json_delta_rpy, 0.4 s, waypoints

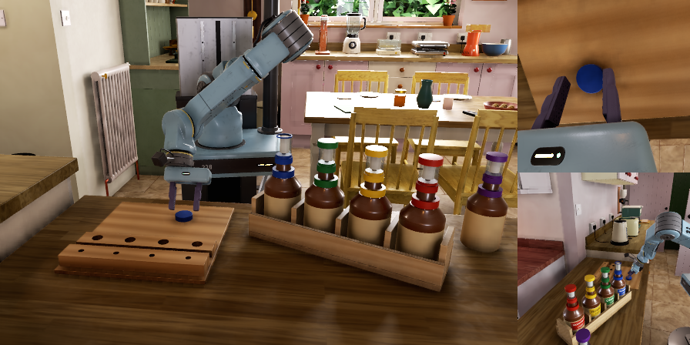R 511 -130 43, 54 -13 -83, -22 -98 1, 45. Base. Camera 1453 -63 464, -93 13 -35, 13 99 1

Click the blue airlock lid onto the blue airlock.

{"arm": {"position": {"x": -0.2, "y": -0.4, "z": -18.3}, "rotation": {"roll": 0.0, "pitch": 0.0, "yaw": 0.4}, "grip": 0.42}, "base": {"forward": 0.3, "left": -0.2, "turn_left": 0.0}}
